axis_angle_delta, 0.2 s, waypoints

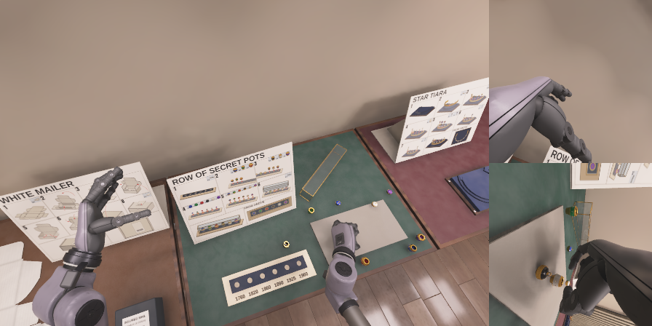R 280 -444 48, -1 -83 -56, 100 -1 0, 19, tips 15 23 108, 23 70 110, 5 44 74, -11 40 66, -27 38 59. L 482 169 407, 43 -90 -13, -88 -38 -28, 96, tips 15 12 123, 26 -105 124, 5 -106 125, -16 -106 122, -40 -102 103. Base. Head -17 60. Camera 223 -20 877, 47 -15 -87, -30 -96 0

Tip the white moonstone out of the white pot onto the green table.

right position: 0.0 -0.7 -0.8; rotation: -0.72 -0.38 0.57 0.9; thumb: 0.0 0.0 0.0; index: 0.0 0.0 0.0; middle: 0.0 0.0 -0.1; ring: 0.0 0.0 0.0; little: 0.0 0.0 0.0
left thumb: 0.0 0.0 0.0
base: 0.0 0.0 0.0
